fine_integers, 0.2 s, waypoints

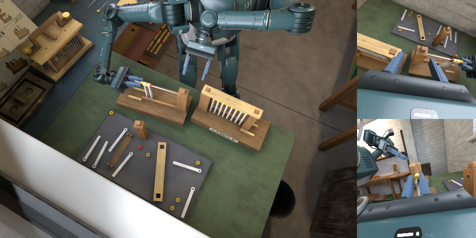R 268 -419 1020, 50 82 27, 85 -52 1, 15. L 327 -203 1101, 63 -40 -66, -52 -85 2, 68. Base. Camera 825 -390 1907, -37 10 -92, 22 98 1
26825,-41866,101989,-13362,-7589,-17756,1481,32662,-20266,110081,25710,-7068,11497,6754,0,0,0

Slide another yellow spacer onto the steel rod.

26809,-41885,101978,-13364,-7594,-17745,25,32664,-20266,110071,25714,-7086,11476,6754,5,6,1
